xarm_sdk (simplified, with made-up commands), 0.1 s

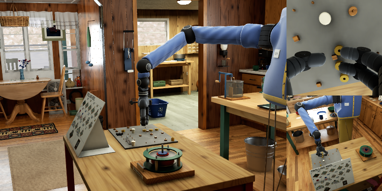R 754 -491 895, 1 6 -100, -19 -98 -6, 23, tips 0 -26 158, 15 19 160, -15 19 160. Base. Camera 1015 1393 1396, -13 -98 -17, -99 14 -3
arm.set_servo_cartesian([753.8, -491.5, 894.6, -176.7, 0.1, -11.2])
arm.set_gripper_position(129)
arm.move_thumb(0.0, -26.3, 158.5)
arm.move_index(15.2, 19.2, 159.9)
arm.move_middle(-15.2, 19.4, 159.9)
base.move(0.0, 0.0, 0.0)

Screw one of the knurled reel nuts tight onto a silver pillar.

arm.set_servo_cartesian([754.5, -498.6, 888.7, -177.1, -0.2, -10.3])
arm.set_gripper_position(106)
arm.move_thumb(0.0, -22.7, 158.5)
arm.move_index(15.2, 19.3, 160.0)
arm.move_middle(-15.2, 19.4, 160.0)
base.move(-0.1, 0.0, 0.0)
